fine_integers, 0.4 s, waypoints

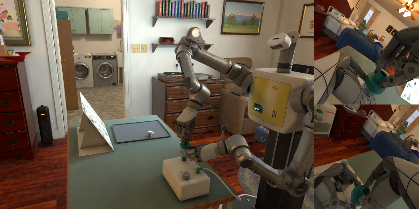R 579 -9 191, 0 0 -100, 92 39 0, 7, tips 16 34 134, 17 67 135, 7 47 76, -11 43 68. L 579 -3 143, 43 -84 -34, -89 -46 1, 21, tips 14 -24 134, 17 -73 135, 7 -48 67, -11 -47 60. Base. Camera 1042 799 658, -35 -89 -31, -93 36 2
57881,-866,19085,17327,26190,51,653,1594,3439,13368,1733,6676,13497,717,4748,7630,-1084,4341,6773,57942,-302,14256,18603,-11216,12953,2072,1417,-2365,13380,1735,-7280,13535,738,-4832,6730,-1093,-4702,6032,0,0,0

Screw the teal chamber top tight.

57879,-735,19084,24619,19568,-57,0,1712,5022,12868,1949,5173,12974,719,4753,7236,-1083,4443,6268,57942,-270,14269,18599,-11219,12976,556,1717,-4762,12779,1984,-5174,12849,736,-4834,6721,-1092,-4710,6034,-1,8,-1
